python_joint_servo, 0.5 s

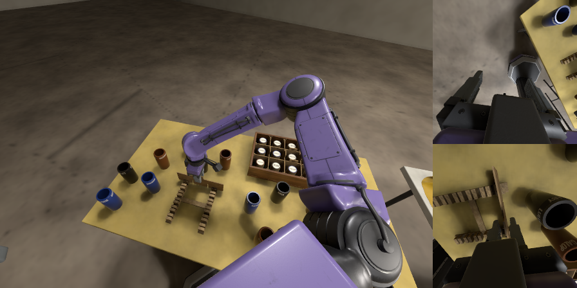R joints 111 33 47 106 -62 -65 36, 468 -148 82, 0 0 -100, 71 -71 0, 23. L joints 170 89 29 123 -29 -133 84, 379 377 302, 0 0 -100, 0 -100 0, 94. Torso joints 769. Base. Head -29 49. Camera 119 -38 702, 58 -32 -75, -48 -87 0
right.servo_j([1.929, 0.571, 0.818, 1.847, -1.080, -1.137, 0.628])
right.gripper.move(0.023)
left.servo_j([2.971, 1.557, 0.498, 2.146, -0.514, -2.328, 1.466])
left.gripper.move(0.094)
torso.move(0.769)
base.move(0.000, 0.000, 0.000)
head.move(-0.506, 0.850)

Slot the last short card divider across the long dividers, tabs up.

right.servo_j([1.980, 0.585, 0.826, 1.870, -1.031, -1.174, 0.627])
right.gripper.move(0.000)
left.servo_j([2.972, 1.560, 0.498, 2.147, -0.513, -2.332, 1.469])
head.move(-0.505, 0.850)
